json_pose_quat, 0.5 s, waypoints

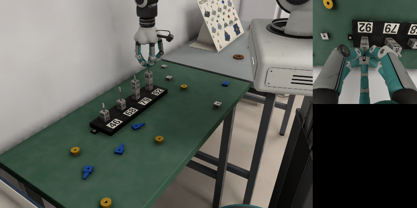R 513 -253 145, 0 -1 -100, 96 29 0, 20, tips 0 -17 145, 15 -5 146, 9 14 146, -13 16 147, -18 -6 146. Base. Camera 240 763 599, 20 -83 -53, -97 -22 -2
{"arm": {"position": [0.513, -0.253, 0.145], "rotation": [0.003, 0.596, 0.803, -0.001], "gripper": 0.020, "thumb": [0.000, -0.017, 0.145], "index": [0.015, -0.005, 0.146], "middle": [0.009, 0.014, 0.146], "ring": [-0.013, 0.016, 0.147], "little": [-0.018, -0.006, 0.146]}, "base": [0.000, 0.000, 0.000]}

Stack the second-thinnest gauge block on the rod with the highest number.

{"arm": {"position": [0.513, -0.253, 0.119], "gripper": 0.005, "thumb": [-0.001, -0.006, 0.139], "index": [0.003, 0.008, 0.137], "middle": [-0.005, -0.003, 0.132], "ring": [0.001, -0.004, 0.133], "little": [0.002, 0.002, 0.133]}}
